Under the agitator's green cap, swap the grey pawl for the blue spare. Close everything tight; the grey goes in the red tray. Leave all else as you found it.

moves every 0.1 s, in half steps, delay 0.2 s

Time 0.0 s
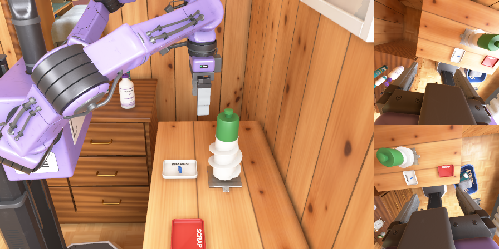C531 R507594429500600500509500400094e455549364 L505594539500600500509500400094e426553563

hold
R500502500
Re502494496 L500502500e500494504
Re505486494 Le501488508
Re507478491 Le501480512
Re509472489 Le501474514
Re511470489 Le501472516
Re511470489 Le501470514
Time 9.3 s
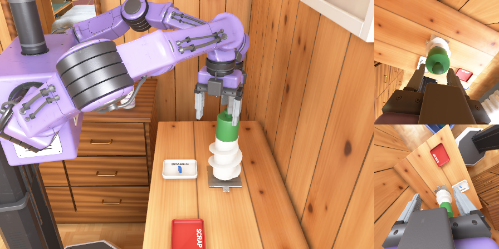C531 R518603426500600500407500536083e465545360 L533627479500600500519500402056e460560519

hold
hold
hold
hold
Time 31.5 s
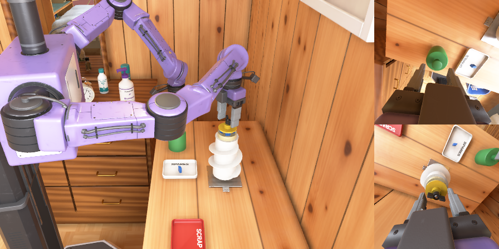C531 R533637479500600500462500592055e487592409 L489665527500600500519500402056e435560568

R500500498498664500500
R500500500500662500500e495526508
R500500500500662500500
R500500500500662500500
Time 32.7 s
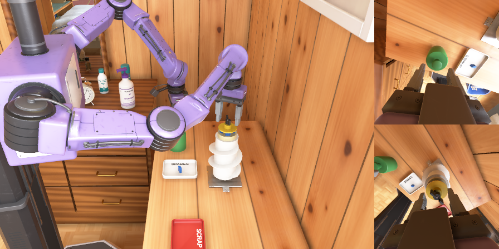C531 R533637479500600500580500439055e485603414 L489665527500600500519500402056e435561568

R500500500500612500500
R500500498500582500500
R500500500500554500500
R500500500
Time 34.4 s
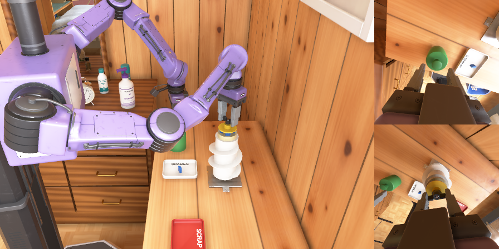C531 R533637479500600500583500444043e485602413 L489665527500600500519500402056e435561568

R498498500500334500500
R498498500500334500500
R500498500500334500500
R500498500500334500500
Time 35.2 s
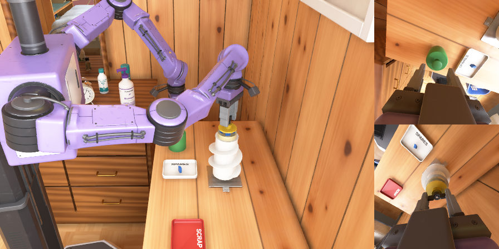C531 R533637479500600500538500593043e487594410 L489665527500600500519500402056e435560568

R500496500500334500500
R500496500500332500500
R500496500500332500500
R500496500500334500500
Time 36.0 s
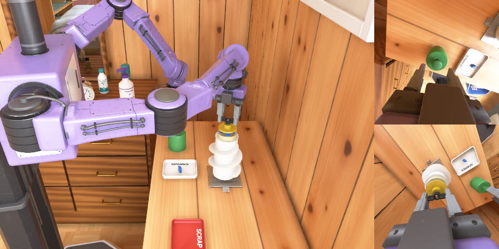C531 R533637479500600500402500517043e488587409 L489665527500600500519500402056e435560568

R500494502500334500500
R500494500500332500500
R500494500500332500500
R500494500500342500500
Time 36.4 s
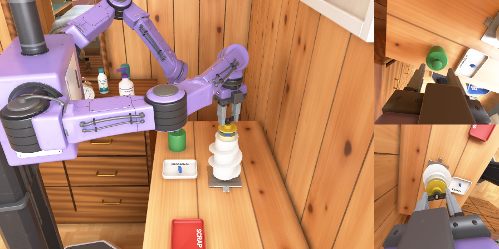C531 R533637479500600500424500435043e488584409 L489665527500600500519500402056e435560568

R500494500500360500500e498488498
R498494500500386500500
R498494500500416500500
R498494500500444500500
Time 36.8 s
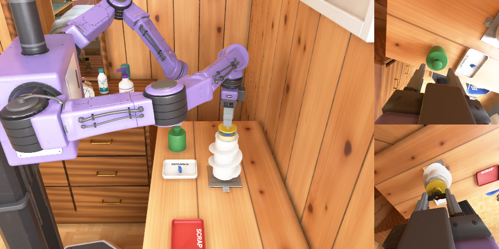C531 R533637479500600500497500400043e488582409 L489665527500600500519500402056e435560568

hold
hold
hold
R500500500500498500500
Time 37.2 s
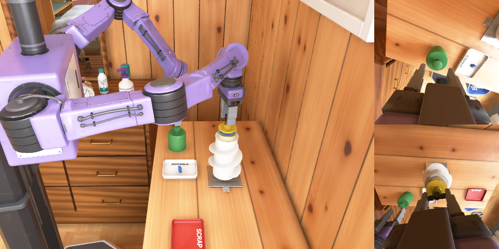C531 R533636479500600500527500404043e487581409 L489665527500600500519500402056e435560568

hold
hold
hold
R500480500 L511482487
R499462494500502500500 L524462474500500500497
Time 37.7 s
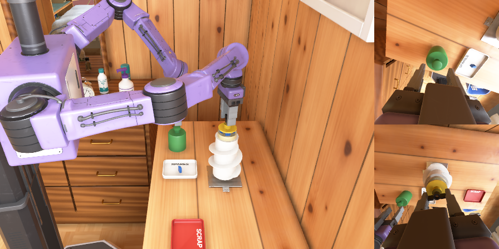C531 R533636479500600500529500404043e487581409 L489665527500600500519500402056e435560568

R493450464500512500500 L542434454
R488454425500526500500 L557414437
R480474383500542500500 L568398424e532462445
R476498356500552502500 L573388416e535464439
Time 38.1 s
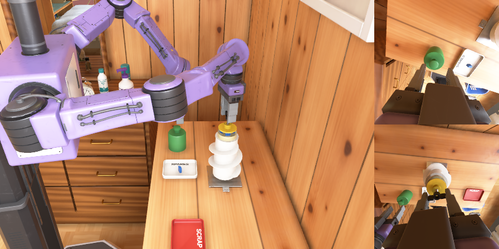C531 R533631477501600500526500403043e488577404 L493659523500600500519500402053e437557564

R475536348500562502500e491530344 L577386411e538468431
R474570356500566502500e482550355 L581390409500500500496e542472422
R478606377498568502500e478568379 L588404402e551484409
R481630399498566502500 L594422396e560498397
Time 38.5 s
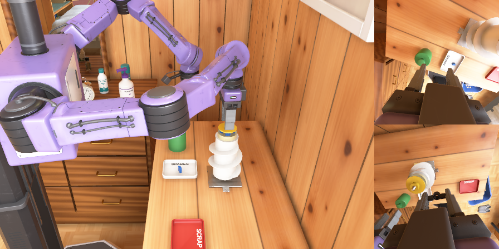C531 R530631456501600500499500400043e487580380 L504642511500600500519500402052e443551554

R485648415498562500500 L601446389e567518384
R486656425500560500500 L605466385498500500497e568538376
R486658431500560500500 L599488389e564554374
R486658435500558500500 L588510400e556566379
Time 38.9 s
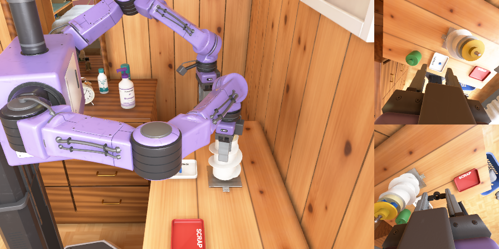C531 R527651440500600500464500407043e484592367 L519630495500600500519501402046e453553536

R489658443500552500500 L562538431e541564412
R490654453500542500500 L537560459e528556447
R493636468500526498500 L517568485e516542479
R495612484500514498500 L506564498e509530493
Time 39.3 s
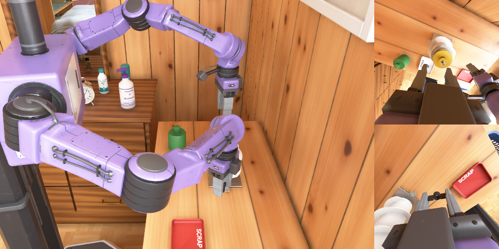C531 R526676430499600500438500422043e479604362 L532632480499600500519500402046e461562521

R498580494 L502542500e506520499
R498556498
R498532500 L500508500
hold
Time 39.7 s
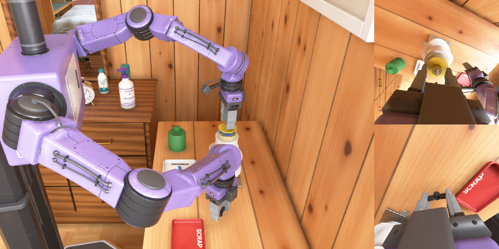C531 R525693427500600500431500427043e478611364 L533641479499600499519500402046e463567520

L500502502
hold
hold
hold
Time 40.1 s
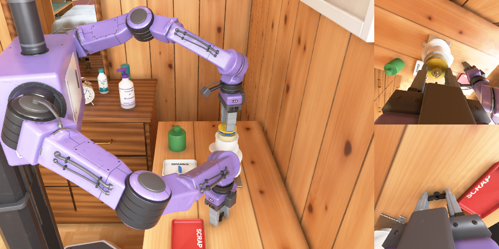C531 R525696427500600500431500427043e478612364 L533642479500600500519500402046e463567520

R500500500500500500515 L500500500500500500460
L500500500500500500460
L500498500500500500460
R500500500
R500496500 L500496500
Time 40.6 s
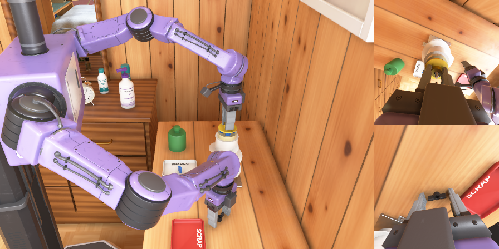C531 R525696427500600500431500427058e478612364 L533642479500600500519500402025e463567520

R500474500 L500476500
R500446502 L498452502
R501408510500502500500 L497428506500502498500
R500380520500504500503 L494416519500504498500
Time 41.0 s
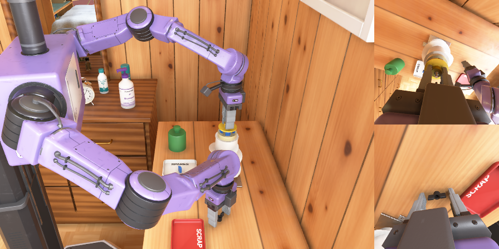C531 R525693427500600500431500427058e478610363 L534639479500600499519500402025e462566520

R501362536500508500500 L489432559502516500500
R502354548500510500500e521444514 L481458604502526500500e473468585
R503352558500512502500e524444526 L475492637500538502500e469484613
R503350562500514502503e525444534 L470522649500544502500e466500623
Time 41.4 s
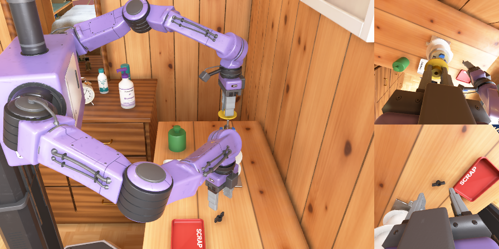C531 R525674431501600500429501430061e480602363 L532628486501600500513500401025e459559525

R503350564500514502500 L472556641500546502500e469520613
R503352564500514500500 L474588625500548500500e474538599
R504358572500514500500 L478614602500546500500e485556580
R505368586500516500504 L481634586500546500500e491566563
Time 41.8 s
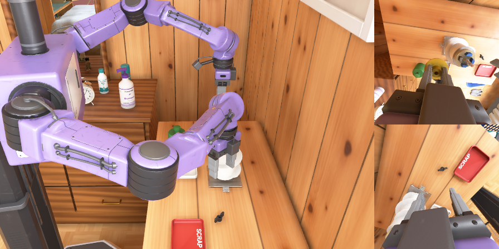C531 R526650441500600500424500435064e484593368 L528634508500600500489500401025e454561544

R505390608500516500500 L484646574500544500500e498572546
R507416628500516500500 L486652569500544500500e499580538
R508448638500514500500 L487652565500544500500e500582528
R507472636500512500500 L487652563500542498500e500588524
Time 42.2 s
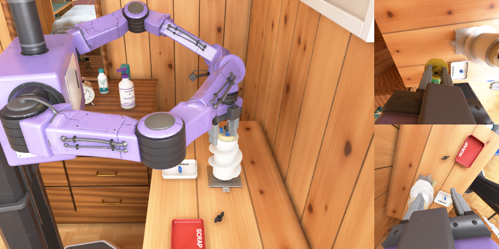C531 R527632456500600500419500442068e488584382 L525656520500600499466499406025e454571552

R506488616500510500500 L490650553502536498500e503590512
R503496588500508498503 L491646541502526498500
R503500554 L494626525502516498500
L497602510
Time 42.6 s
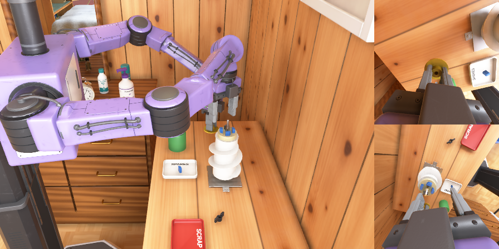C531 R527628476499600500415499447070e489581402 L524679529500600499447499415025e454585555

L498574502
L500552498
L500530500
hold
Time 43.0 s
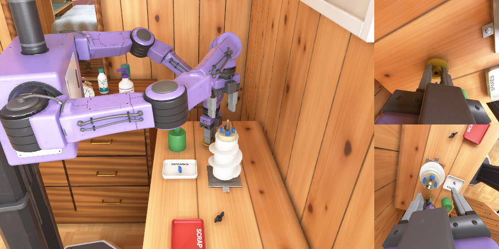C531 R528628479500600500415500448071e488581405 L523693531500600500444500417025e455594552

hold
hold
R515500517500542500472 L500502500500500500521
R529504536500580500460
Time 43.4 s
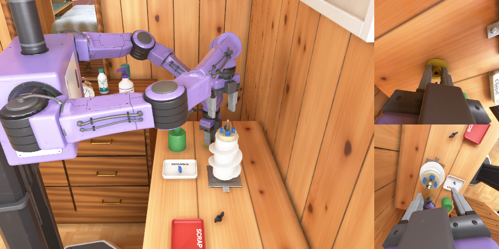C531 R528628479501600500415500448071e488581405 L523695531500600500444500417025e456595551

R534520543500596500500
R529540540500584500500
R520564524500556500500 L500500500
R511578511
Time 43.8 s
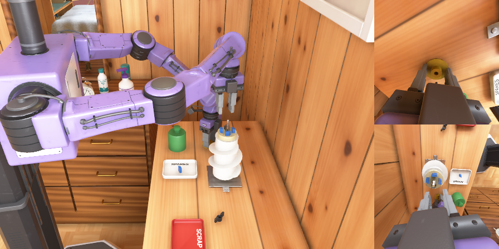C531 R532631484500600499401500486031e486583414 L523696531500600500444500417046e456595551

R504580504
R502570500
R500546502
hold
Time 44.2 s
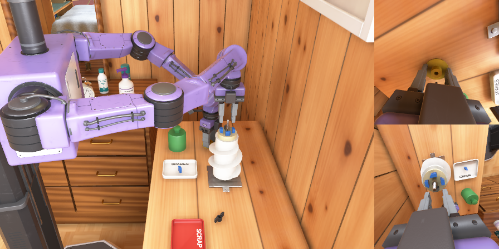C531 R533642486500600500400500500031e485589417 L523695531500600500444500417046e456595551

hold
R498504500500500500469
hold
R500500500
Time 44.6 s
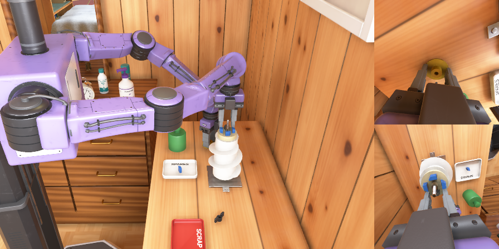C531 R533646486500600500400500500031e485591417 L523695531500600500444500417046e456595551

hold
R500496500
R500480500
R500460498 L500494500
R500432498 L500472500
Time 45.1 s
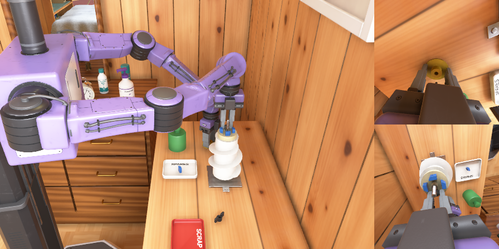C531 R533645486500600500400500500017e485591417 L523696531500600500444500417046e456595551

R498412496 L498444498
R491404483 L491406487500494500500e486438529
R481410459e513462443 L480380472500488500500e481422532
R463436421 L468364453500478500500
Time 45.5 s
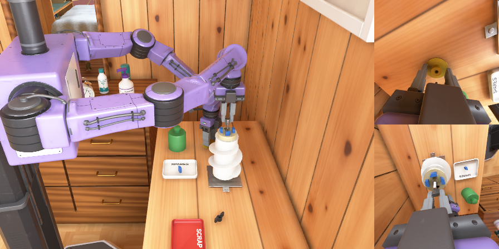C531 R533635486500600500400500500017e486584416 L523691531501600500444500417046e455590553

R448464386 L456360435500472502497
R440492361 L450360426500468502500
R433512351500500502500 L445362422500466502500e472398502
R431536353 L443362420500464502500e472404496
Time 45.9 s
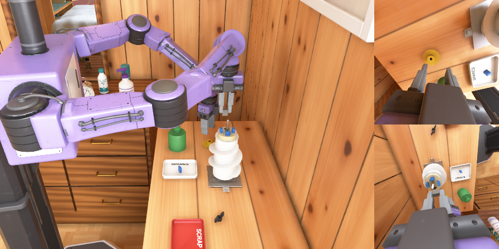C531 R528626474501600500400501499017e489582397 L519671524501600500454500411043e451575557

R432558359 L443364420498462502500e471408490
R437582371 L441372417498460502500e472410480
R442600378 L436392411500456502497e475414470
R446612388 L436458409500452502500
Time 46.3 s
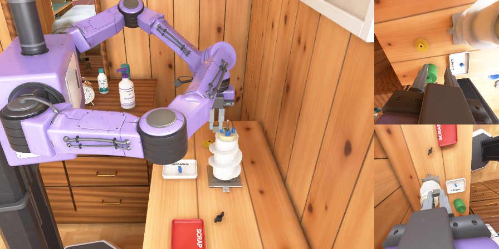C531 R518631452501600500400501499017e485588372 L511649511501600500472500404043e447560556

R449620392 L441530417500448502500
R451622396 L452598430500450502500
R453622398e426546410 L463634445498456502500e548532448
R453622398 L468652455498462500500e556550445
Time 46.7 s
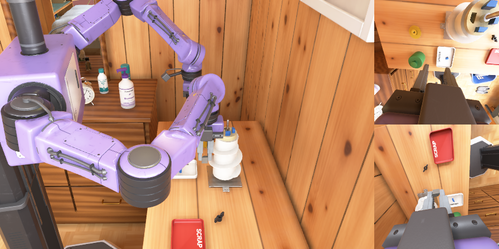C531 R510648434500600500400500499017e477596355 L501643498501600500497500400040e447553549

R453622400 L470656458498464500497e556562447
R456624409 L473648462498466500500e551562443
R464624425 L475636466500470500500e547564442
R476610450 L482608471500476498500e536554449
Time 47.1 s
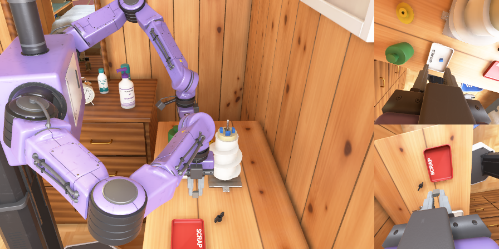C531 R503667418500600500400500500017e465602342 L496666490500600500519500402037e456561540

R486590473 L486580479500482498500
R495558488 L493548489
hold
hold
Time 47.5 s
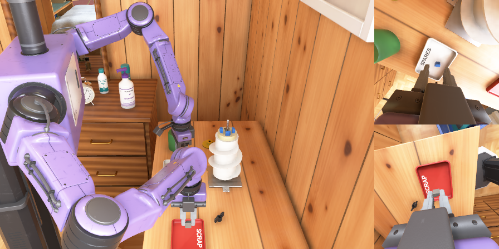C531 R500684410500600500400500500017e461606340 L494683486500600500531500405037e461568534

hold
hold
R500516500 L502518500500498500497
R500530500 L502534500500496500500
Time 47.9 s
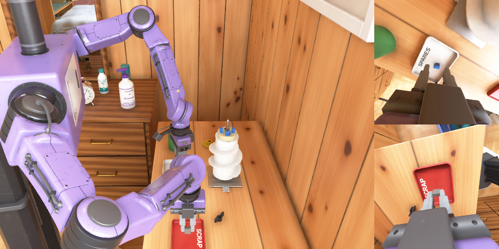C531 R500686410500600500400500499017e461606340 L493685486500600500533500405037e461569533

R498538500 L502546500
R500536500 L502544500
R500524500 L502532500500498500500
hold
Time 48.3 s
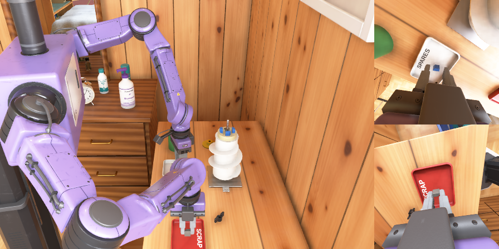C531 R499690410500600500400500500017e461608341 L494690486500600500534500406034e462572531

hold
R498502500500500500519 L500502500500500500466
hold
R500500500
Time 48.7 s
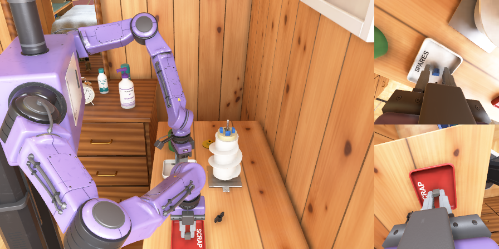C531 R500693410500600500400500499017e461608341 L494693486500600500535500406034e463574530

hold
R500496500 L500496500
R500476500 L500472500e493484515
R504456504500496500505 L500440502500498500500
R521440516500480500500 L504400502500490500500
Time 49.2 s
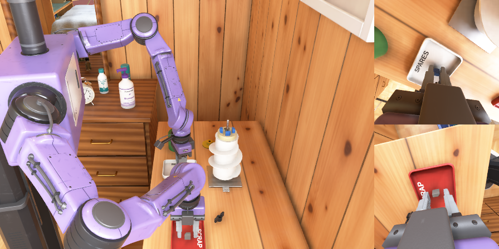C531 R499693410500600500400500499036e461608341 L494693486500600500535500406017e463573531

R545440530500460500509 L508368501500480500500e466414527
R572464550500434500500 L516346501500464500500e458404526
R594494564500414500507 L524336500500446502500e453402518
R602516572500406500500 L530332499498434502500e449404508
